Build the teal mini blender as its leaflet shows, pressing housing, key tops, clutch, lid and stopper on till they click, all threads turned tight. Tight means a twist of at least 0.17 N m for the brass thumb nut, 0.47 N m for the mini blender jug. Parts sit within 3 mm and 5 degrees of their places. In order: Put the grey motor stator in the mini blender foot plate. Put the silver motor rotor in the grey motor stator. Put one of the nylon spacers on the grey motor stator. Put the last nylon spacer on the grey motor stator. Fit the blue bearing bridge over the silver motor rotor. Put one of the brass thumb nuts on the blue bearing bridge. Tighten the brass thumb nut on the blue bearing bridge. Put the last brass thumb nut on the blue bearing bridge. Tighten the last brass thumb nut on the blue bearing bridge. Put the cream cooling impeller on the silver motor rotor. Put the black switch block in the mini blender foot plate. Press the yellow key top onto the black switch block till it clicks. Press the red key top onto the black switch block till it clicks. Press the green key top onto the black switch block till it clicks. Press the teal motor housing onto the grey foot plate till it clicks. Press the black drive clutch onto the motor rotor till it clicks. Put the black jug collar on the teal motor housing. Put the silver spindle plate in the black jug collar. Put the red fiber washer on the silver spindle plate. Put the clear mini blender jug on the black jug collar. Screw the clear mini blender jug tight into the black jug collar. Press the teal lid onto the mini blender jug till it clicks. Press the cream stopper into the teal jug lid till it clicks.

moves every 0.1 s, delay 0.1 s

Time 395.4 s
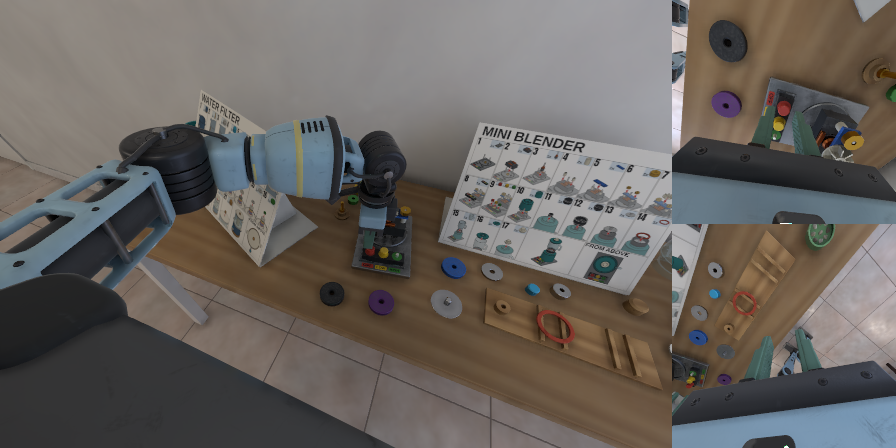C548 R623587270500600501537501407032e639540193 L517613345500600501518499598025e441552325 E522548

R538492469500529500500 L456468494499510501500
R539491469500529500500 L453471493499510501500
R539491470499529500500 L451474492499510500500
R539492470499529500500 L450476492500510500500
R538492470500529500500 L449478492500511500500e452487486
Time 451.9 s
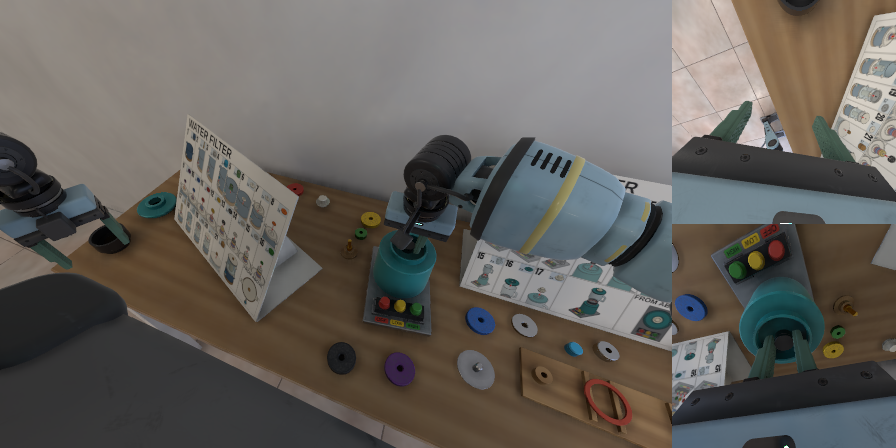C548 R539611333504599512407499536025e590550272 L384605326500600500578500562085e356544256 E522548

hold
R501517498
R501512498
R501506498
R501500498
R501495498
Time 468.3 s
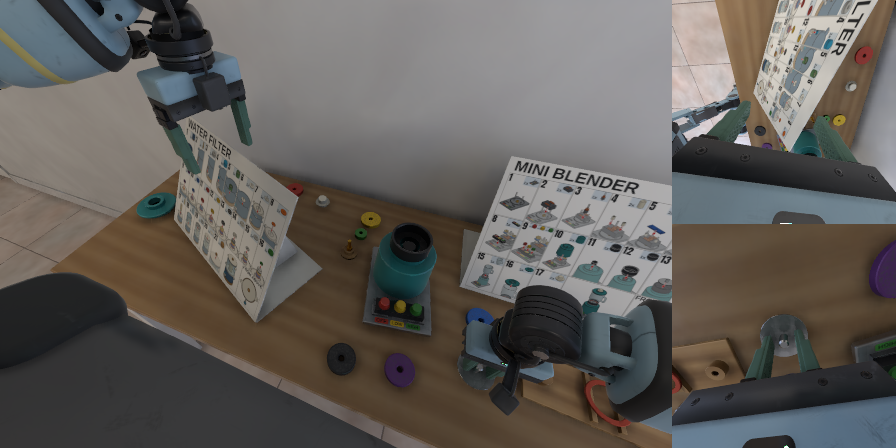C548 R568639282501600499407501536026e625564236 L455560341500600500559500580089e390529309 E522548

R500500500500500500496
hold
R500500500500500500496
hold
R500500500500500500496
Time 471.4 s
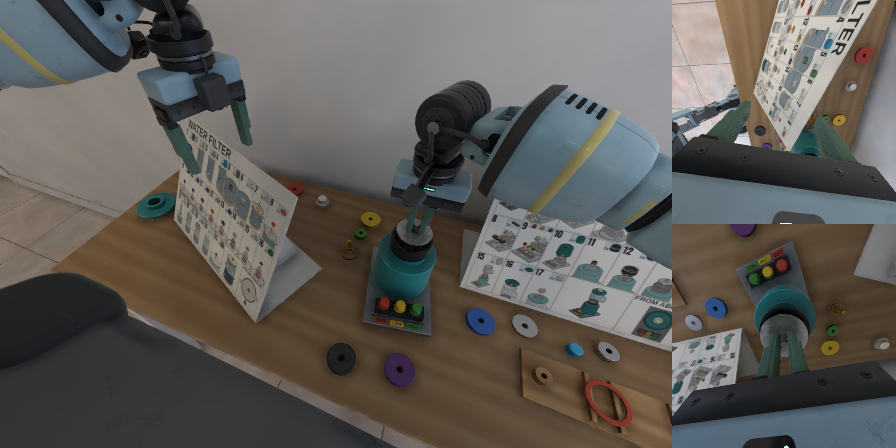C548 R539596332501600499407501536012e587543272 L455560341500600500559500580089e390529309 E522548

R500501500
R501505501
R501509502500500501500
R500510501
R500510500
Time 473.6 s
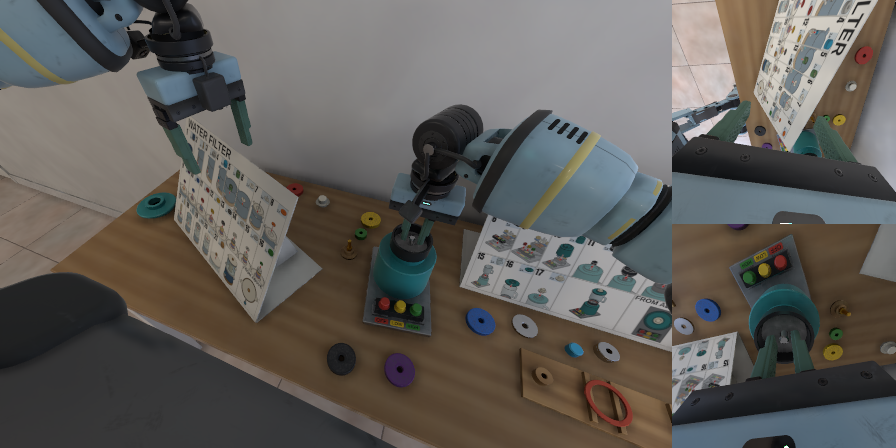C548 R540600332500600500407500536018e588545272 L455560341500600500559500580089e390529309 E522548

R521476483
R533488473
R540499468500500500500
R540507468
R540512468
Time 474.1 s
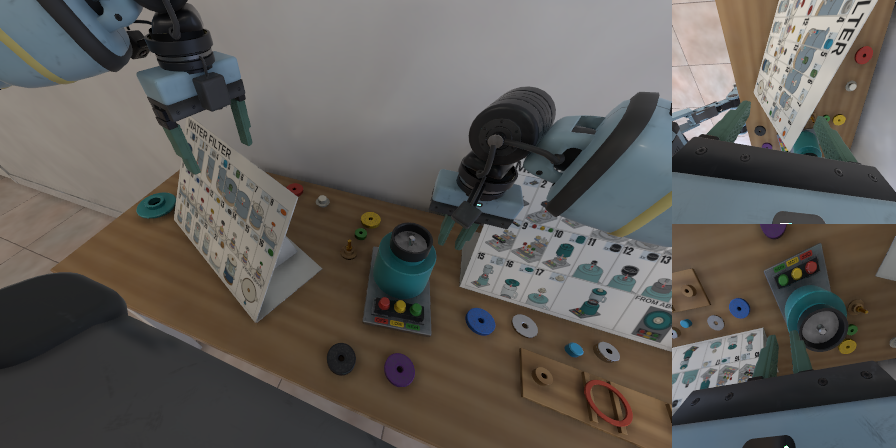C548 R554594320500600500407500536018e602541264 L455560341500600500559500580089e390529309 E522548

R540515468
R540516468
R540518468
R539519468
R538519469
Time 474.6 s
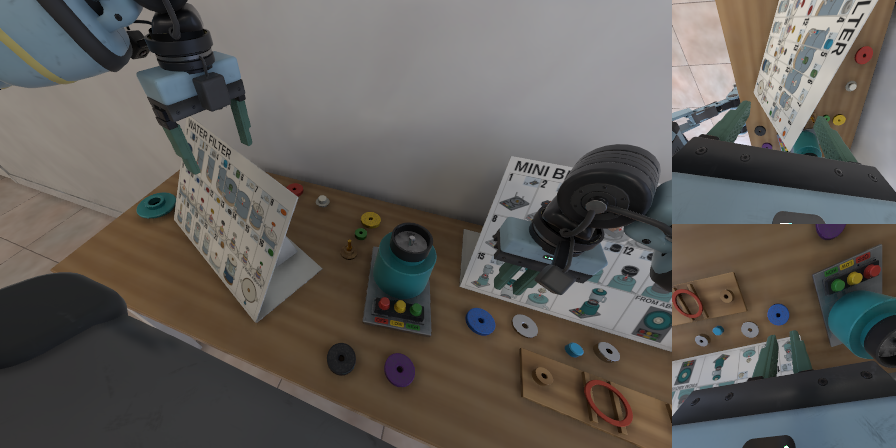C548 R576603303500600500407500536018e622546245 L455560341500600500559500580089e390529309 E522548

R539520469e523504458
R539521469
R538521469
R538521470
R538522470
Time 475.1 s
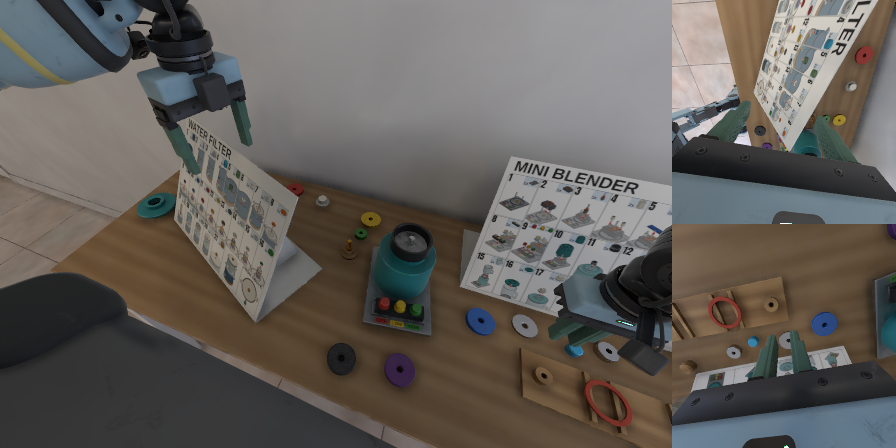C548 R596614286500600500407500536018e634549223 L455560341500600500559500580089e390529309 E522548

R538523470
R536522470
R534520473
R526516480
R517511487501500499500
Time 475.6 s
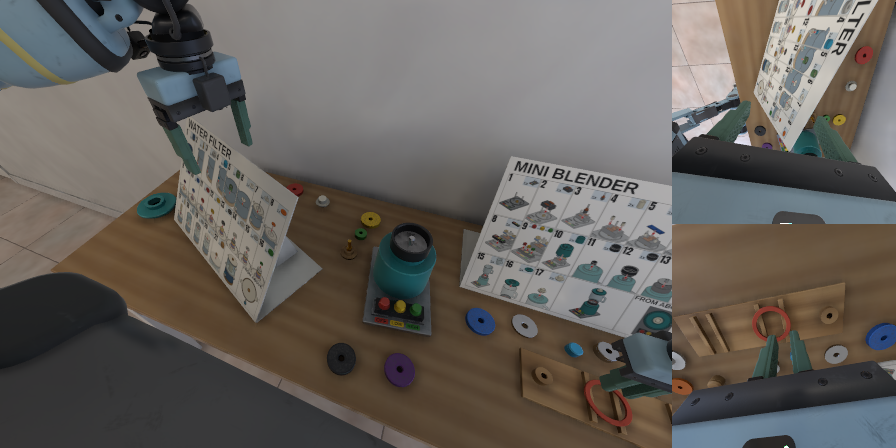C548 R615625270500600499407500536018e638552201 L455560341500600500559500580089e390529309 E522548

R508505494
R502501498500500500500
hold
hold
hold
hold
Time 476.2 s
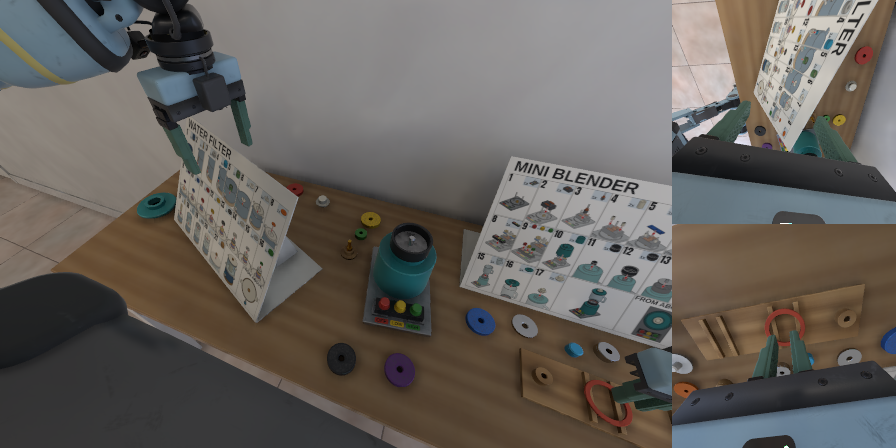C548 R618627268500600500407500536018e638552197 L455560341500600500559500580089e390529309 E522548

R499500501
hold
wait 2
R500513500
R501524500e499505507
R501524500e499504507
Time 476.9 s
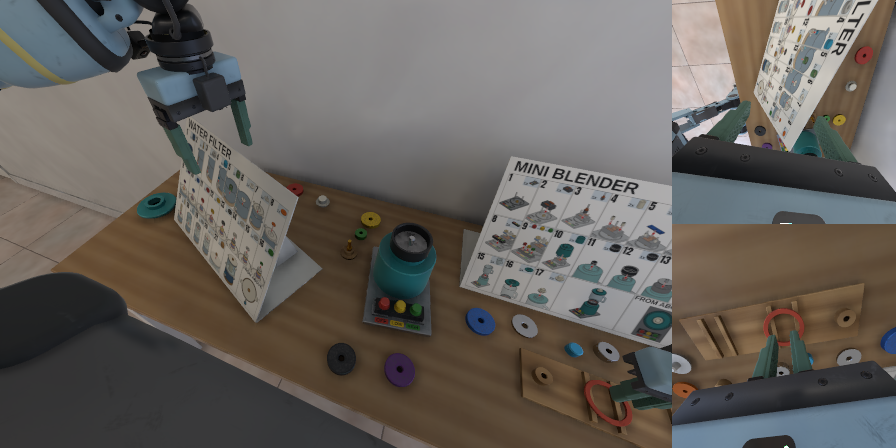C548 R618630268500600500407500536018e638553198 L455560341500600500559500580089e390529309 E522548

R500516500
R500509499
R500503500
hold
hold
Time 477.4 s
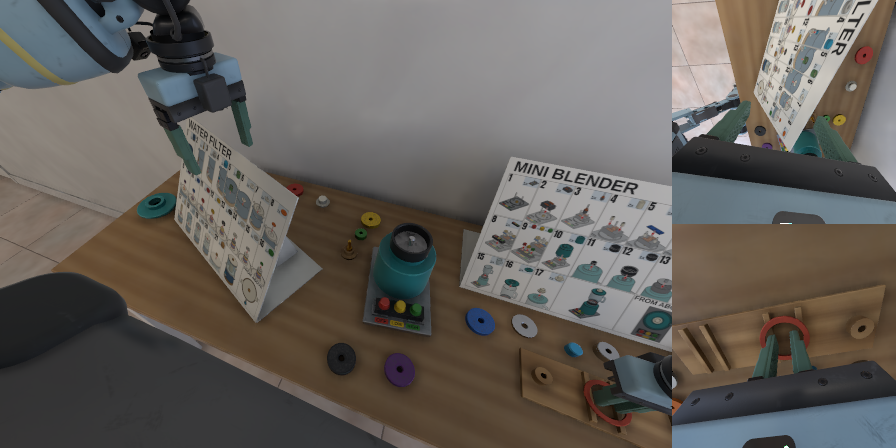C548 R618637268500600500406500535018e638554200 L455560341500600500559500580089e390529309 E522548

R500499500500500500517
hold
hold
hold
hold
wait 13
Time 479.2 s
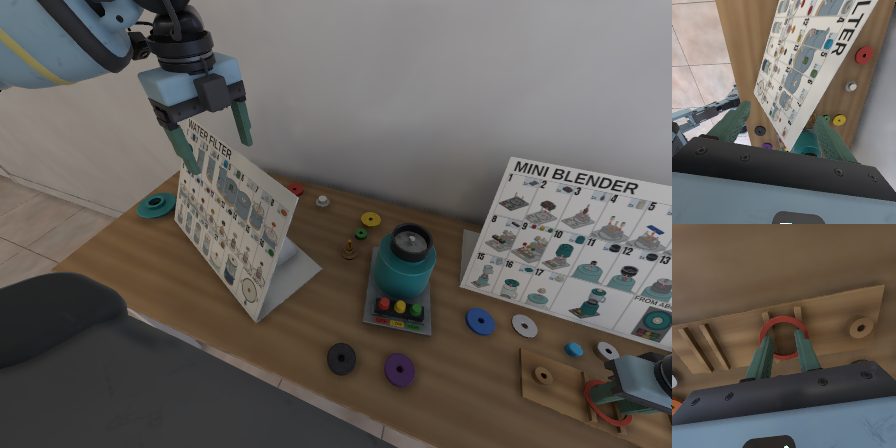C548 R618636268500600500406500535031e638554200 L455560341500600500559500580089e390529309 E522548

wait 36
R500492500
R500483500
R498472501
R493466504
R482466514
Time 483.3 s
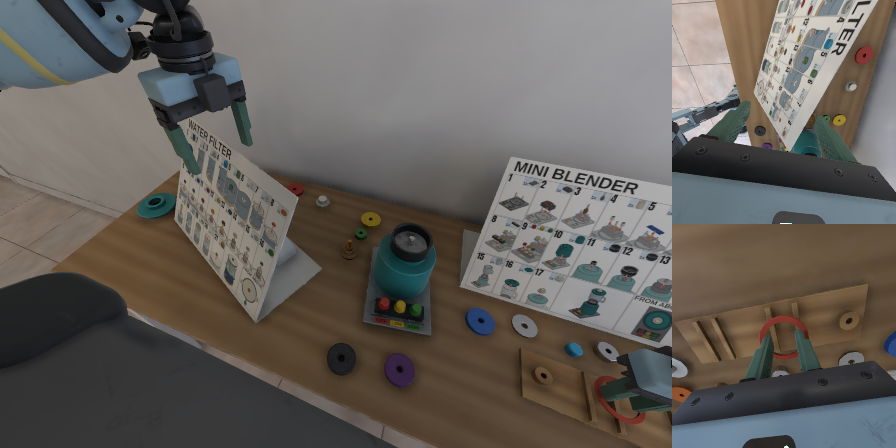C548 R617626269500600500407500536031e638551198 L455560341500600500559500580089e390529309 E522548

R471470523
R464474529
R462476531e493494544
R460479532
R460480532
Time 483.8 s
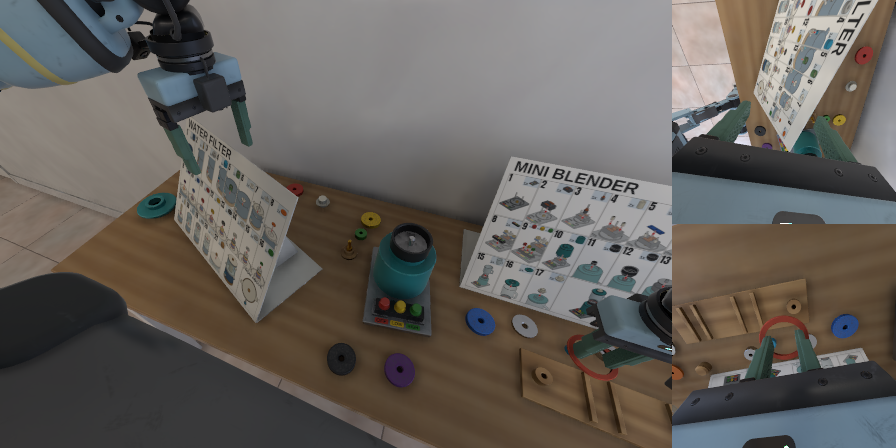C548 R599611284501600500407500536031e636548217 L455560341500600500559500580089e390529309 E522548

R459481532
R459482533
R459483533
R459484532e474491544
R459485533
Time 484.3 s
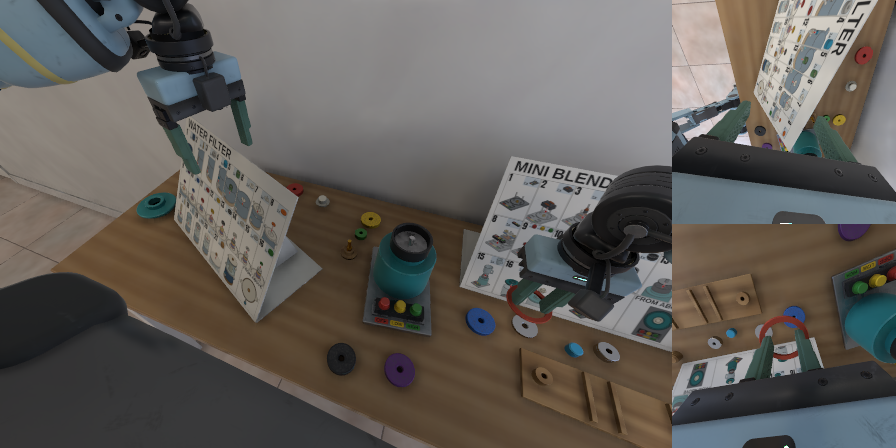C548 R577602302500600500407500536031e624546242 L455560341500600500559500580089e390529309 E522548

R458486533
R458487533
R458487533
R458489533
R458492533
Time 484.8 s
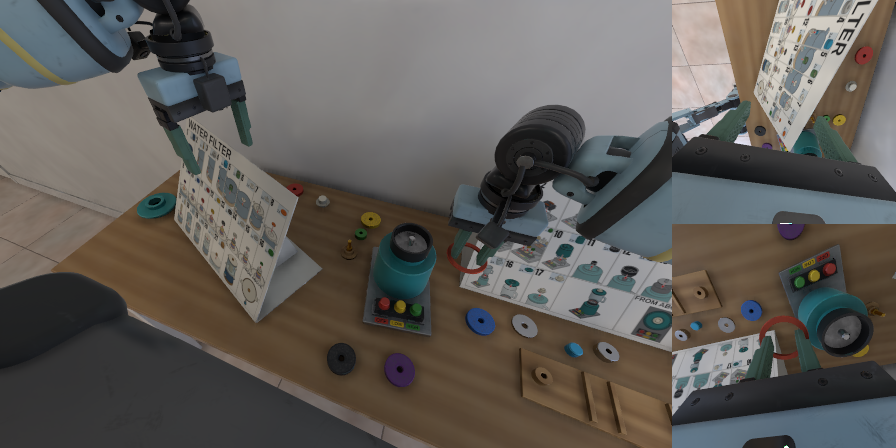C548 R554595320500600500407500536031e605543262 L455560341500600500559500580089e390529309 E522548

R461496531
R466500527
R478506518
R489510510
R497508504
